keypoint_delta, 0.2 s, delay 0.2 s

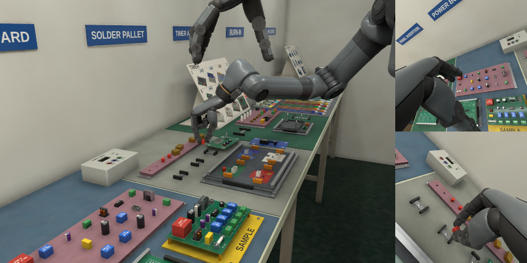R 14 311 941, -3 100 -1, -98 -2 22, 0, tips 16 35 124, 24 56 125, 6 45 64, -13 41 57. L 59 39 567, 0 100 0, 100 0 -3, 96, tips 17 13 122, 29 -106 123, 6 -107 125, -18 -107 121. Base. Camera 401, 0 30 96, 100 1 0

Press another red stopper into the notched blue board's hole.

R608506521501501495498500510t502509497i499492497m500500501r500500500 L500500500 B500500500
